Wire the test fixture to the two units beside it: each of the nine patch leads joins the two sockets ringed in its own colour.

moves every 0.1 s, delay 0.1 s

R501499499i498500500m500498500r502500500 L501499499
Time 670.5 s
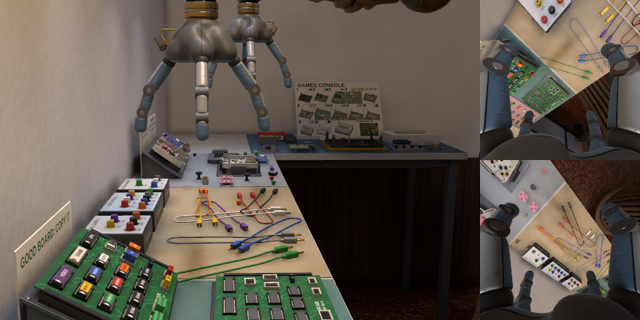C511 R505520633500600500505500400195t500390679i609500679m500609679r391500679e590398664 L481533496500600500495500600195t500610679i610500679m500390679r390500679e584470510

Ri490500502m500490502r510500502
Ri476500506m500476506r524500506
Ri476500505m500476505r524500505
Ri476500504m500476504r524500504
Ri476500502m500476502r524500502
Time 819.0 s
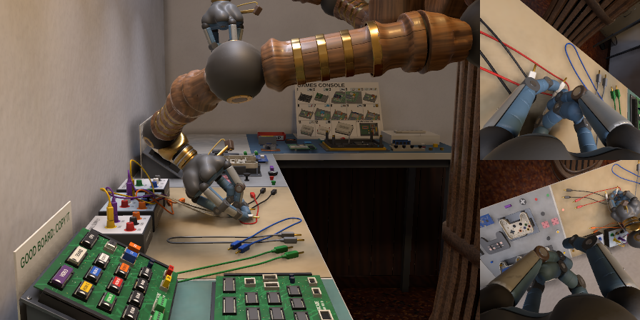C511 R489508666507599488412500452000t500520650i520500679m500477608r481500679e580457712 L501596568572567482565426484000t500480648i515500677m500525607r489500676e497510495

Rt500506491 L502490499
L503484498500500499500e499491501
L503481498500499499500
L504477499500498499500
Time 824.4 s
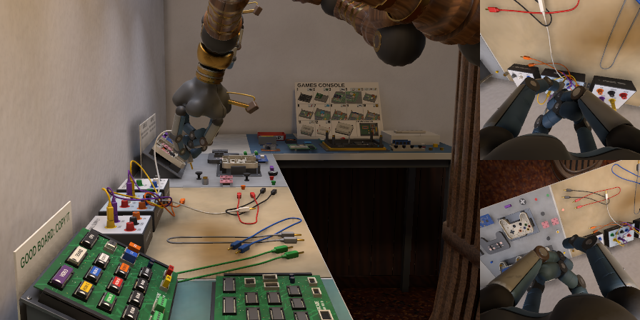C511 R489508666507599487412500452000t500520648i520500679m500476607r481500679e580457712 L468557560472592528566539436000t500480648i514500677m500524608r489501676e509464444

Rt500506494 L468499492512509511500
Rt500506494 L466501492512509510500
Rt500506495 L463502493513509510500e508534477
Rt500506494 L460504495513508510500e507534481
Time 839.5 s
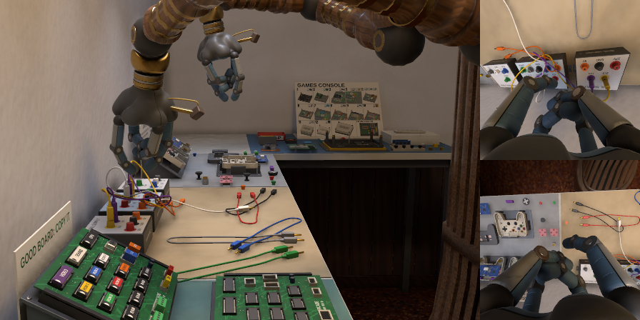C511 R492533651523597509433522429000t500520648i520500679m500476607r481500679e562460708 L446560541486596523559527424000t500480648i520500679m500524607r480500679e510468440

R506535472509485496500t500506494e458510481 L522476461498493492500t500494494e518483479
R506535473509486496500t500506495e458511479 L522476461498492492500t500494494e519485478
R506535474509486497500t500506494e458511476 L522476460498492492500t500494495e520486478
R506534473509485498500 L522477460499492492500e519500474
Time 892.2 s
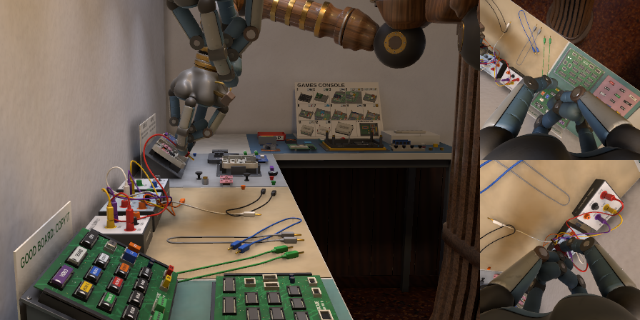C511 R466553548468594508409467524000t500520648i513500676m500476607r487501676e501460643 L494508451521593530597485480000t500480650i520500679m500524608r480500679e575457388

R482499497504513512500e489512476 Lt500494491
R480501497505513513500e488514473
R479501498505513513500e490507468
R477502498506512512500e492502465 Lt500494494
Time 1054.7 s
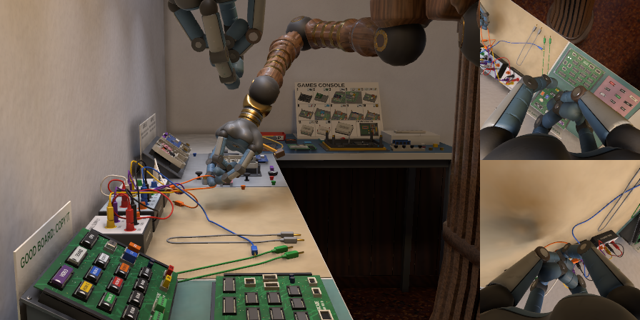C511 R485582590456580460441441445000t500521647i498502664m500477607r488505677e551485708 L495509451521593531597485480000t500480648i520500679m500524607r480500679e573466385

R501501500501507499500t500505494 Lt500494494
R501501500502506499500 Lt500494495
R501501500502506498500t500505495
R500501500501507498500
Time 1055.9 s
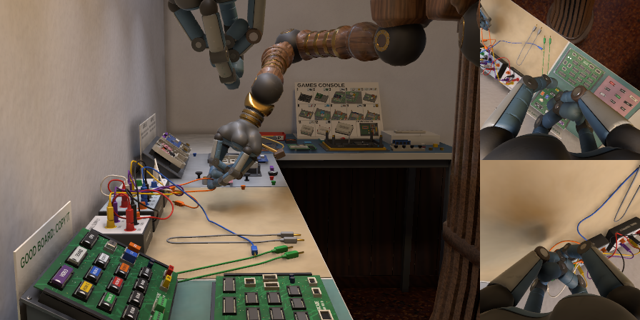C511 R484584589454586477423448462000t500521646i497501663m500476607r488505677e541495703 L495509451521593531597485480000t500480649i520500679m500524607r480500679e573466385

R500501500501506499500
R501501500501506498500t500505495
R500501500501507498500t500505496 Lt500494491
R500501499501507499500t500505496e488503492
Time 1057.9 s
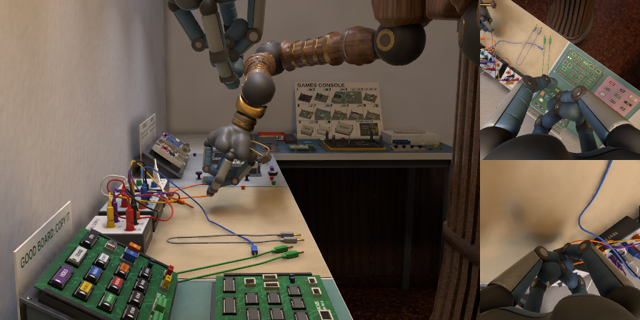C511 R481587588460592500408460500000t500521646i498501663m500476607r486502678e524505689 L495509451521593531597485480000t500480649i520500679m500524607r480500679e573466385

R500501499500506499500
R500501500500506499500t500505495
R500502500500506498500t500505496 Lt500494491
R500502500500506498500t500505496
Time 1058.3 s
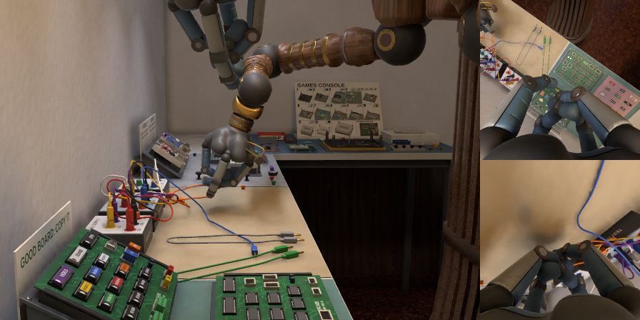C511 R481588588463593504408462509000t500521647i497500663m500475606r486502677e522507686 L495509451521593531597485480000t500480650i520500679m500524608r480500679e573466385

R499501499500506499500t500505497 Lt500494491
R499501500500506499500
R499501500500506498500t500505494 Lt500494493
R500501500499506498500t500505493e495500494 Lt500494494
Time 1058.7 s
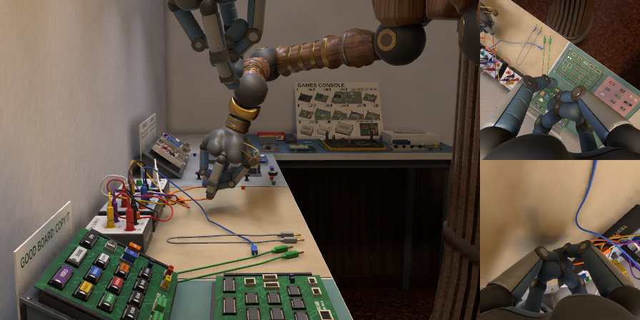C511 R480589587466594507408465518000t500521647i498501664m500476607r488502677e520509684 L495509450521593531597485480000t500480648i520500679m500524607r480500679e573466385

R500501500499506499500 Lt500494494
R499501500500506499500 Lt500494495
R499501499500506498500t500505495
R500502499499506498500t500505496
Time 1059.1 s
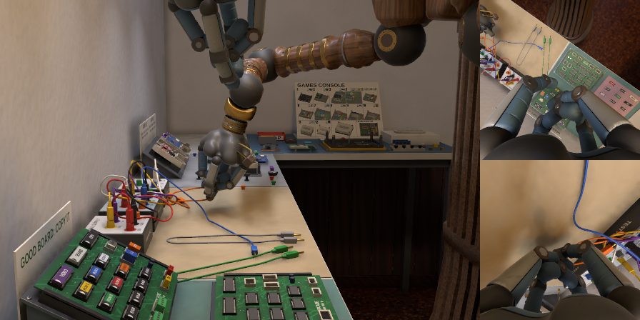C511 R480590587468594509409467526000t500521646i497501663m500476606r487502677e519510682 L495509451521593531597485480000t500480650i520500679m500524607r480500679e573466385

R500502500499506499500t500505496 Lt500494491
R499501500500506499500t500505497
R499501500500505498500t500505497
R500501500499506498500 Lt500494493
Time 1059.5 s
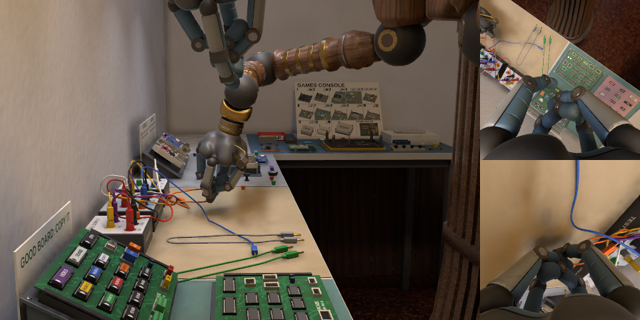C511 R479591586472595512411470535000t500521647i497501663m500476607r487501677e517512680 L495509451521593531597485480000t500480648i520500679m500524607r480500679e573466385

R500501500499506499500t500505494
R500501500499505499500 Lt500494494
R500501500499504499500 Lt500494494
Lt500494495
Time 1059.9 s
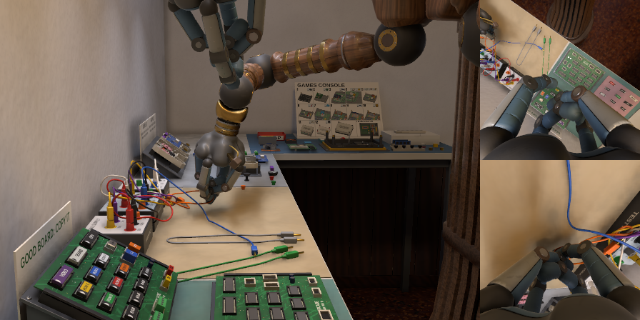C511 R479592586476596512414473543000t500521646i497501663m500476607r487501678e517515679 L495509450521593531597485480000t500480649i520500679m500524607r480500679e573466385

hold
Rt500505495
Rt500505496 Lt500494491
Rt500505497
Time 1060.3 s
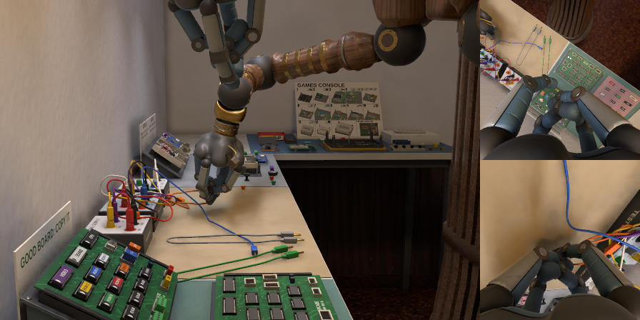C511 R479592586476596513414473544000t500521647i497500663m500475606r487501677e517515679 L495509450521593531597485480000t500480650i520500679m500524608r480500679e573466385

Ri500500504r499499498 Lt500494491
Ri515500509r490499500
Rt500505493i513500506r490499500 Lt500494493
Ri511500503r490500500 Lt500494494
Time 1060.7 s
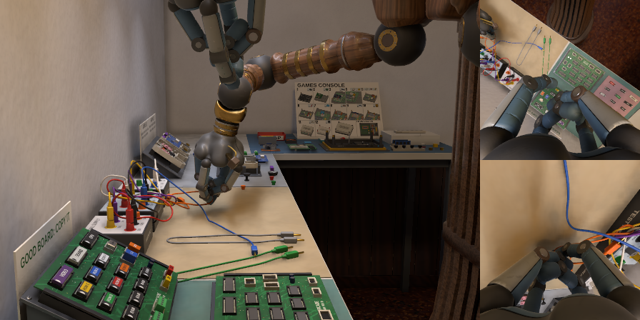C511 R479592586476596513414473544000t500520649i503500668m500476607r483500677e517515679 L495509450521593531597485480000t500480648i520500679m500524607r480500679e573466385

Rt500506492i513500504r490500500 Lt500494494
Ri514500505r489500500 Lt500494495
Ri515500505r487500501
Rt500506494i515500504r486500502
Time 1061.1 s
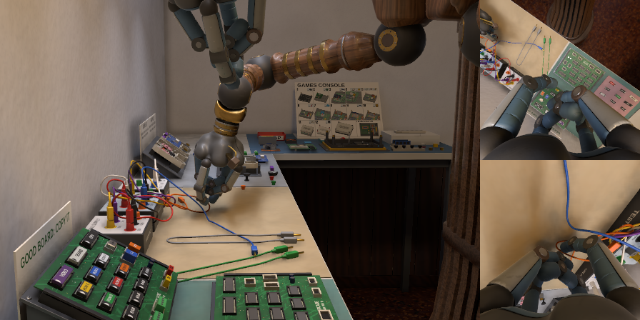C511 R479592586476596513414473544000t500520648i519500673m500476607r470500677e517515679 L495509450521593531597485480000t500480650i520500679m500524607r480500679e573466385

Rt500506495i515500504 Lt500494491
Ri516500503
Ri513500503
Rt500506493 Lt500494493
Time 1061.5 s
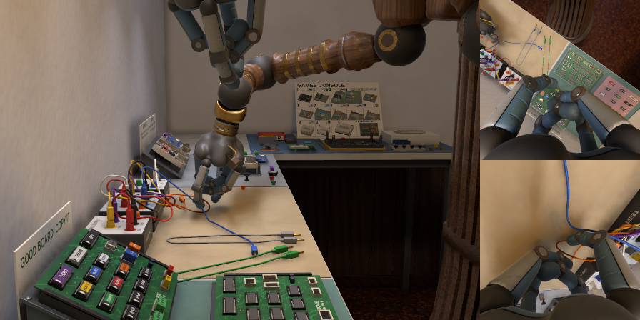C511 R479592586476596513414473544000t500520651i536500678m500475607r459500678e517515679 L495509450521593531597485480000t500480648i520500679m500524607r480500679e573466385

hold
Lt500494494
R501498502 L501500504t500494494
R502490503t500506492 L498504516498504500500t500494495
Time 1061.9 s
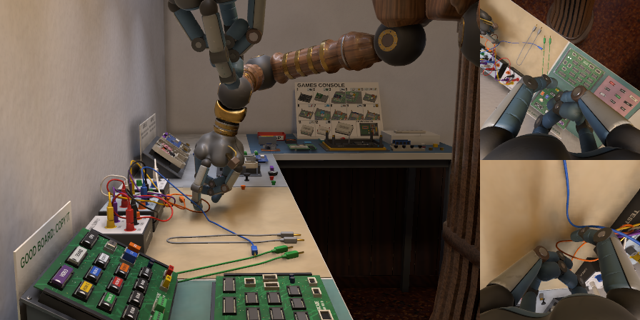C511 R479592586476596512414473544000t500520650i542500679m500476607r459500679e517515679 L495509451521593531597485480000t500480649i520500679m500524607r480500679e573466385

R503480505t500506493 L495509530496507500500
R504471510e502481507 L492512540494509500500e463494517
R506463514t500506494e505476511 L491514544493510500500t500494491e458492522
R508459519500498499500t500506494e511476517 L491514547493511500500e454493526
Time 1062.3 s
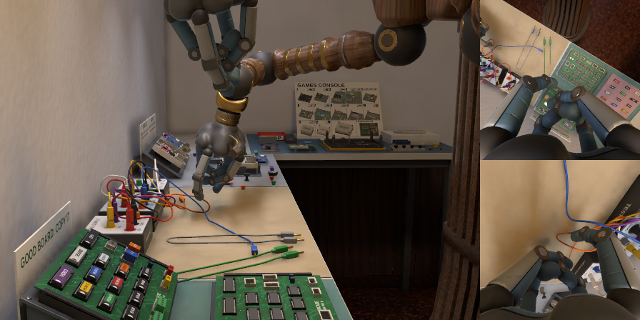C511 R480581589476596513414472544000t500520650i542500679m500475607r459500679e519507683 L492514464524594522594483470000t500480650i520500679m500524608r480500679e558464392

R508459524499496499500e519477523 L491515549493512500500t500494491e452495530
R507461530498493499500e528478530 L490516550493512501500e452497533
R505464535498490498500 L491516550493512502500e453497537
R504466538497487497500 L491516550493512502500t500494494e455497540
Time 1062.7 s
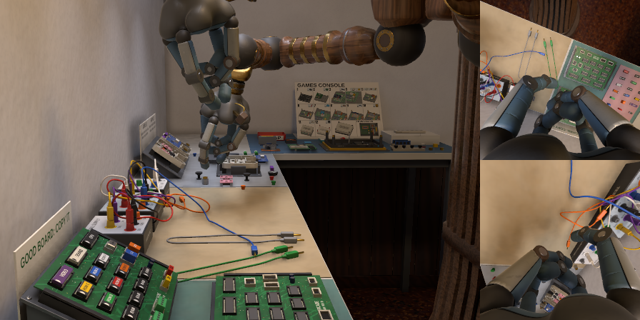C511 R483564600476597509411474537000t500519651i542500679m500476607r459500679e532497696 L487522485527596507587479456000t500480648i520500679m500524607r480500679e538461406

R504467538497486496500t500506492 L491517549493512502500t500494494e456499544
R504468538497486496500 L491517549493512502500t500494495e458501547
R504468537497486496500t500506493 L491517548493512503500e461502549
R503468537498486496500t500506494 L491517548493512504500t500494494e464502551
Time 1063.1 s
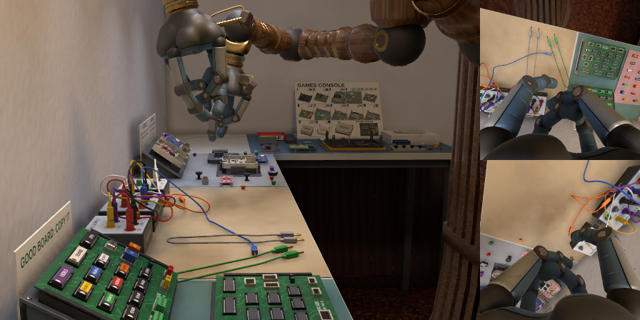C511 R484551615479598500404480520000t500520649i542500679m500475607r459500679e547493706 L484528503525596493579475444000t500480650i520500679m500524607r480500679e524461422

R503468537498486496500 L491517547493513504500t500494491e467503554
R503469537498486496500 L491517547493513504500e470506555
R503469537498485496500t500506493 L492518547494513504500e474507556
R503469537499485495500 L492518546494513504500t500494493e478506557
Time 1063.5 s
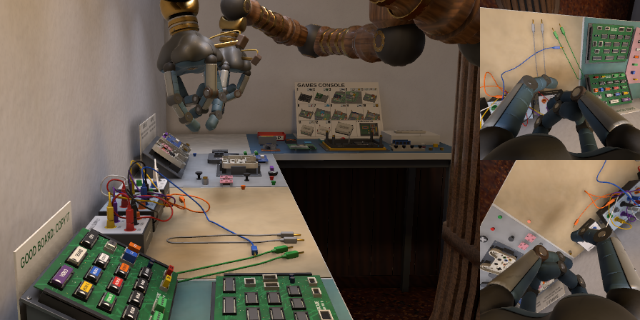C511 R486537631486599492401486499000t500519651i542500679m500475607r459500679e563490713 L479536525518596477568471433000t500480648i520500679m500524607r480500679e509462446

R503469537499485495500t500506493 L492518546493514505500e481508559
R503469536499485495500t500506492e514475502 L492519546493514506500t500494494e484510560
R503469536500485495500t500506493e516459500 L493520546494514506500t500494494e488510560
R503469535500486496500e513457498 L493519545494514506500t500494495e493510559
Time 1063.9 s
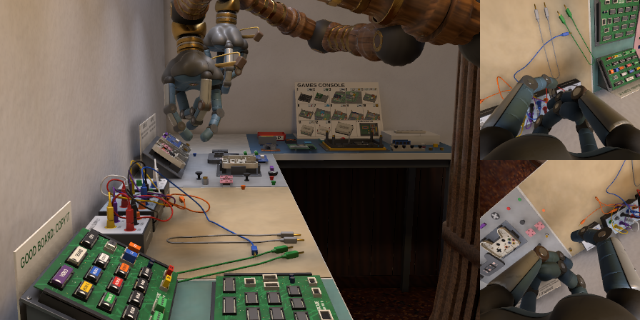C511 R487522651497599487404493473000t500520649i542500679m500475607r459500679e574478716 L474546549504593463553466422000t500480649i520500679m500524607r480500679e500466479

R503470534500486496500t500506494e511459495 L493519544493515507500e496511559
R502474530500488496500t500506494e504470495 L493520544493516508500e500512558
R502479523501490497500e500478495 L493521542494516508500t500494491e502513555
R501489512501494498500e499486496 L493522538494515508500e504513549
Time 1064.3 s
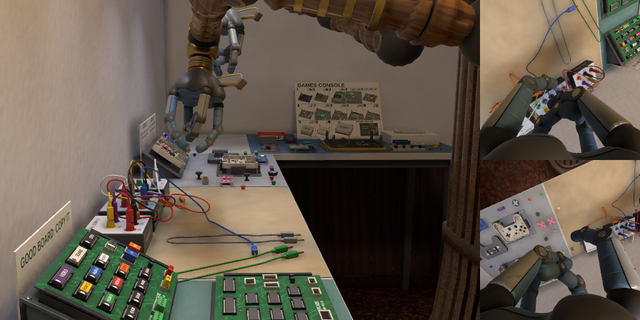C511 R488510665506599486411499455000t500519651i542500679m500475607r459500679e578464714 L470555569486587454538461416000t500480650i520500679m500524608r480500679e499470504

R501496502 L495522532493515509500
L497522522493515511500t500494493
Rt500506492 L497522513493515511500
L495525507494514511500t500494494
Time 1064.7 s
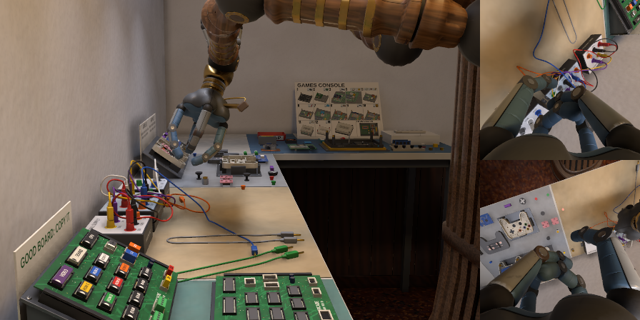C511 R488508667507599487413500452000t500520650i542500679m500476607r459500679e578462714 L466565582464578450524456414000t500480648i520500679m500524607r480500679e502475520

Rt500506493 L494528504494513510500t500494494e504513518
Rt500506494 L492528498496509507500t500494495e502514512
L491523494498505504500t500494494e500513505
L494514494499503502500
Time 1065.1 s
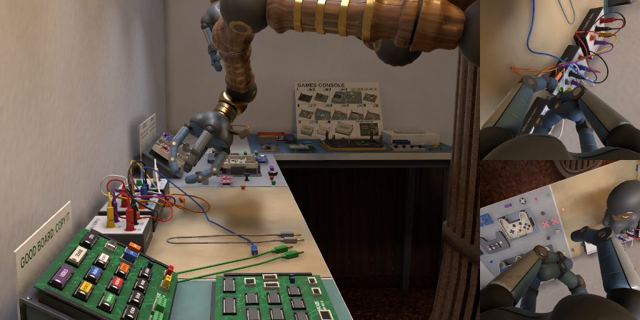C511 R488508667507599487412500452000t500520651i542500679m500475607r459500679e578462714 L462577583447569451516451414000t500480651i520500679m500524607r480500679e503481525

Rt500506493 L499505496t500494491
L501501498
Rt500506493 L501500499501500500500
Rt500506492 Lt500494493
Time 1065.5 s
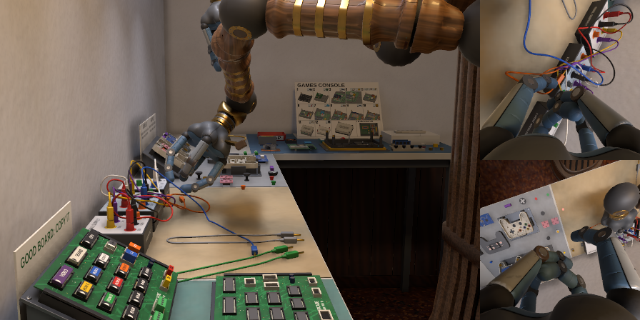C511 R488508667507599487412500452000t500519650i542500679m500476607r459500679e578462714 L461579582445568451515451414000t500480648i520500679m500524607r480500679e503482525

Rt500506493
Lt500494494
R502499499t500506494 Lt500494494
R502498498t500506494 L501498498t500494495
R502498497 Lt500494494
L501499498
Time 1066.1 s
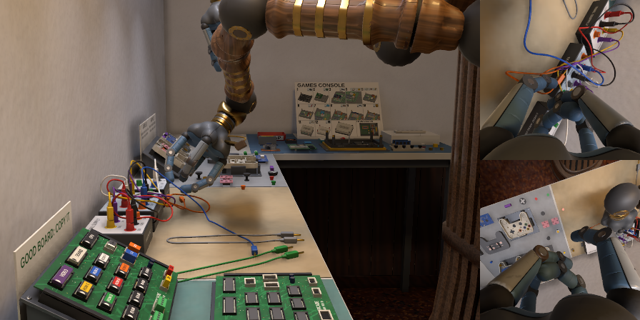C511 R488508667507599487412500452000t500519651i542500679m500475607r459500679e578462714 L461579582445568452515451414000t500480651i520500679m500524607r480500679e503481524

Lt500494491
hold
Rt500506492
L499502497t500494493
Rt500506493 L496508493
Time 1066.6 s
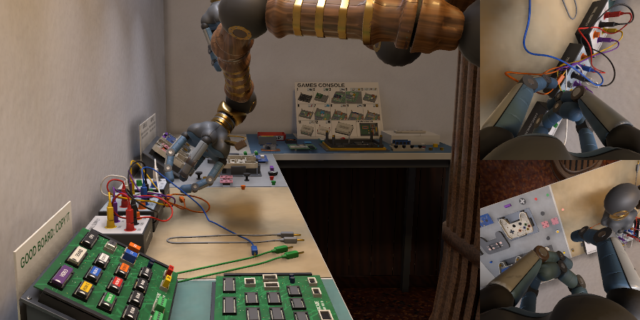C511 R488508667507599487412500452000t500520650i542500679m500476607r459500679e578462714 L461579582445568452515451414000t500480648i520500679m500524607r480500679e502481524

Rt500506494 L494511491t500494494
L494510491t500494494
L494507492t500494495
Rt500506493 L495506494t500494494
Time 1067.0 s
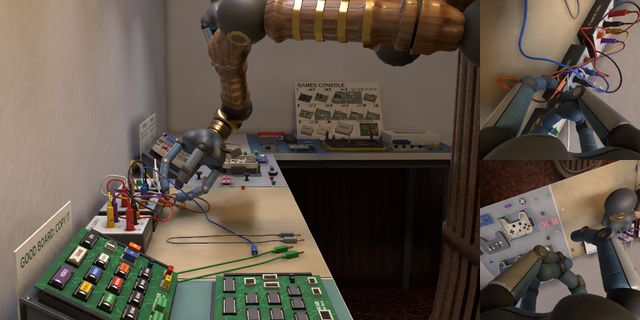C511 R488508667507599487412500452000t500519651i542500679m500475607r459500679e578462714 L457585578445568451515451414000t500480650i520500679m500524607r480500679e501485522

L496505495
Rt500506493 L497504496t500494491
Rt500506492 L499502497
Rt500506493 L500501497
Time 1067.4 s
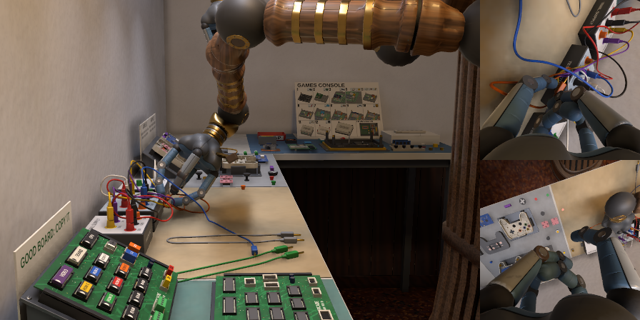C511 R488508667507599487412500452000t500520650i542500679m500476607r459500679e578462714 L456586577445568452515451414000t500480648i520500679m500524607r480501678e501486521

Lt500494493r501499501
Rt500506494 Lr501498501
Rt500506494 Lt500494494r501497501
Lt500494494r501496501
Lt500494495r502495500
Lt500494494i484500493r498498500
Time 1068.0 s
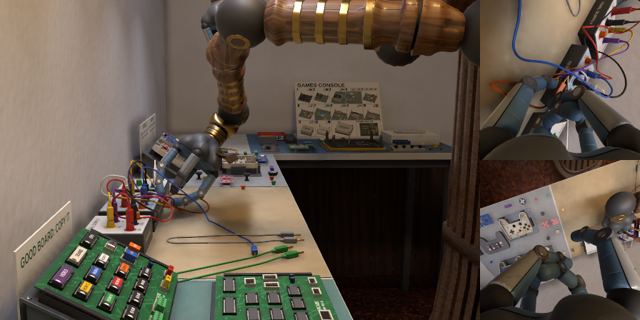C511 R489508667507599487412500452000t500519651i542500679m500475607r459500679e578462714 L456586577444568452515451414000t500480650i520500679m500524607r480501680e501486521

Li480500488r508499499
Rt500506492 Lt500494491i480500488r520499488
Li482500487
Rt500506493 Li482500486r520499488
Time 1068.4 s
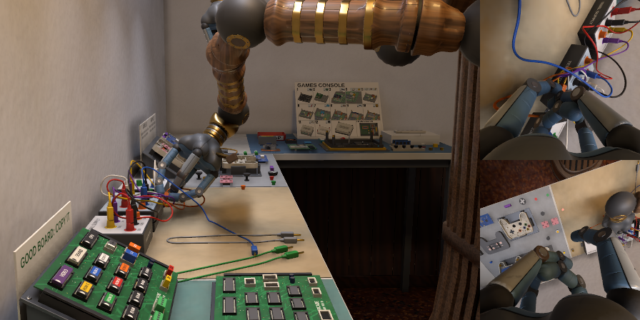C511 R488508667507599487412500452000t500520650i542500679m500476607r459500679e578462714 L455586577444568452515451414000t500480649i507500671m500524608r481501680e501486521

Rt500506494 L502502498499500499500t500494493
Li483499487
Lt500494494i484499487
Rt500506493 Lt500494494
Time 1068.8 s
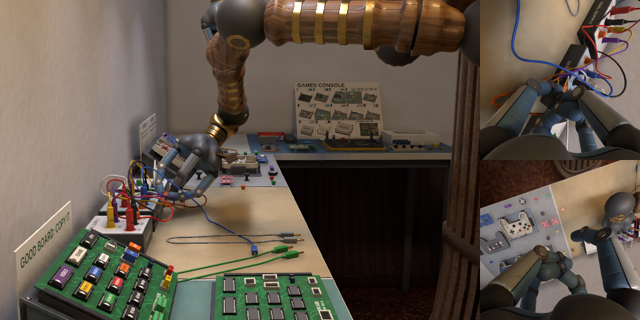C511 R488508667507599487412500452000t500519651i542500679m500475607r459500679e578462714 L455586577444567451515450414000t500480649i505501670m500524607r480501679e501486521

Lt500494495
Rt500506493 Li485499488r521499488
Rt500506492
Rt500506493
hold
Rt500506494
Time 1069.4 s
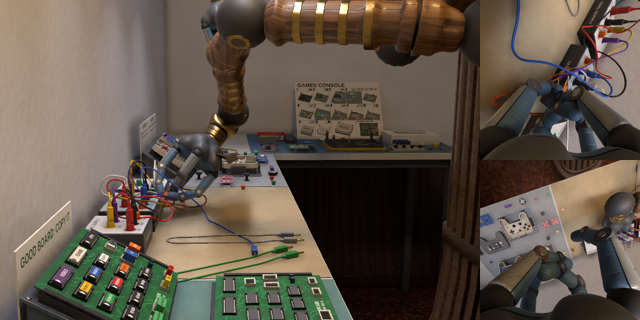C511 R488508667507599487412500452000t500519651i542500679m500475607r459500679e578462714 L455586577444567451515450414000t500480651i505500670m500524607r480501679e501486521

Rt500506494
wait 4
Rt500506492
hold
Rt500506493
Rt500506494 L502499500
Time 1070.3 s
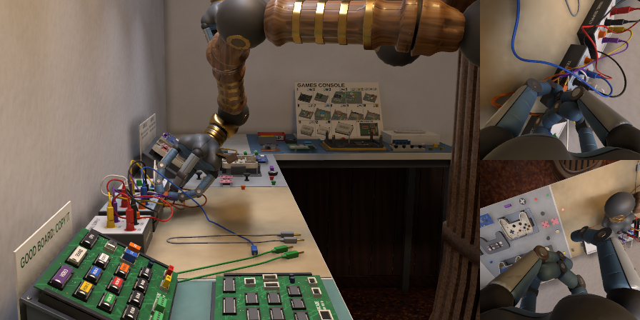C511 R488508667507599487412500452000t500520649i542500679m500475607r459500679e578462714 L455586577444567451515450414000t500480650i505500670m500524608r480501679e501486521

L504494502e502496505
L507487505
Rt500506493 L509480507
L509479506
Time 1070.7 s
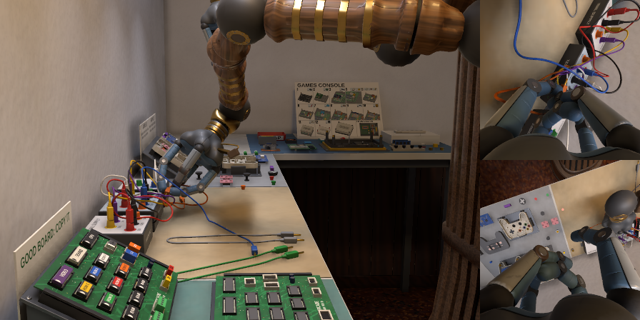C511 R488508667507599487412500452000t500519650i542500679m500476607r459500679e578462713 L458582579445568451515450414000t500480651i505500670m500524607r481500679e502483522

R502499499t500506493 L508480505
Rt500506492 L506487503
Rt500506493 L503494501
L501497499
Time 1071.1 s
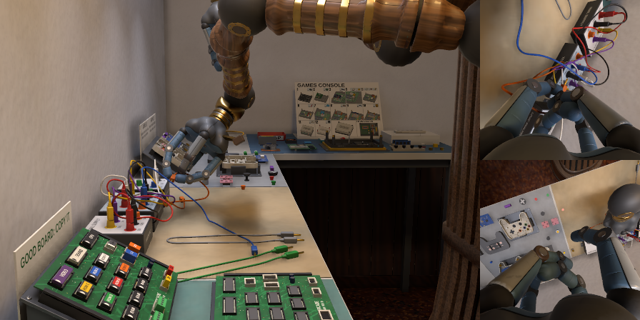C511 R489508667507599487412500452000t500520649i542500679m500475607r459500679e578462714 L460576581445568451515450414000t500480650i505500670m500523608r481500679e502480522

Rt500506494 L501498499
Rt500506494
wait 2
L501497499503499500500
L502492498506498499500e498494491
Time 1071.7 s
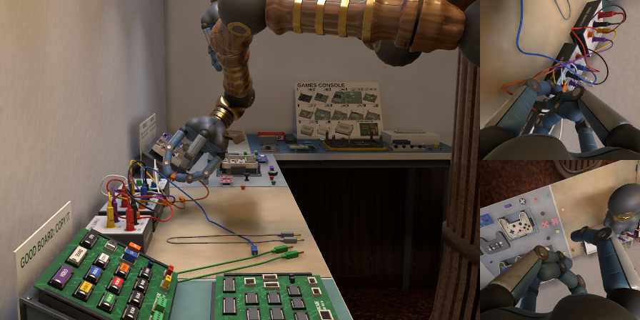C511 R489508667507599487412500452000t500519650i542500679m500476607r459500679e578462714 L460576581445568451515451414000t500480651i505500670m500524607r481500679e502479522

Rt500506492 L503487496510497499500e497487484
L503483496514496498500e495487473
Rt500506493 L503481494516496497500e494489465
Rt500506494 L503480493517496498500e495488461
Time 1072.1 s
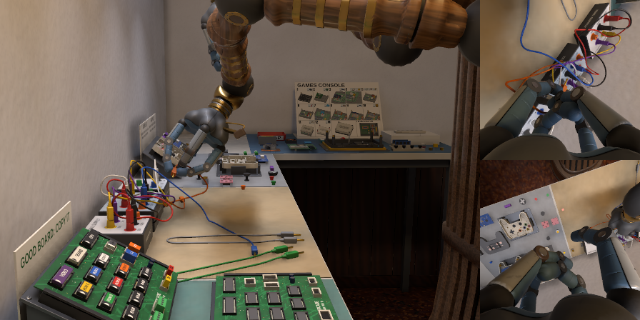C511 R489508667507599487412500452000t500520649i542500679m500475607r459500679e578462714 L461570580449577461519466408000t500480650i505500670m500524608r481500679e500473510

L502481492518496498500
L501481490518496498500
Rt500506493 L501482488519497498500
L500483487519498499500e501497449
